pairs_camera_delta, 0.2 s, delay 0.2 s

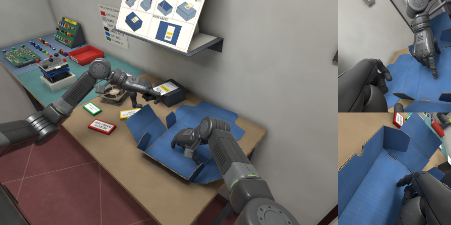R 58 156 793, 7 73 69, -75 -42 51, 73, tips 15 -15 122, 15 104 124, 6 44 74, -10 40 66, -22 39 60. L -77 -24 804, 33 72 61, -94 21 27, 30, tips 16 -16 107, 16 -78 108, 6 -43 75, -10 -40 66, -22 -39 59. Base. Camera 643, -3 -77 -64

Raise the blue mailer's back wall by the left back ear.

R: position x=+2 y=+18 z=+10 rotation rx=-1.0 ry=+0.1 rz=-0.3 grip=-15 thumb thumb_x=+1 thumb_y=+12 thumb_z=+3 index index_x=+1 index_y=-13 index_z=+3 middle middle_x=+0 middle_y=+0 middle_z=+0 ring ring_x=+0 ring_y=+0 ring_z=+0 little little_x=+0 little_y=+0 little_z=+0 | L: position x=+51 y=-3 z=+40 rotation rx=+11.2 ry=+6.8 rz=+14.0 grip=-20 thumb thumb_x=+1 thumb_y=-13 thumb_z=+0 index index_x=+2 index_y=+12 index_z=+0 middle middle_x=+0 middle_y=+0 middle_z=+0 ring ring_x=+0 ring_y=-1 ring_z=-1 little little_x=+0 little_y=+0 little_z=+0 | base forward=+0 left=+0 turn_left=+0.0
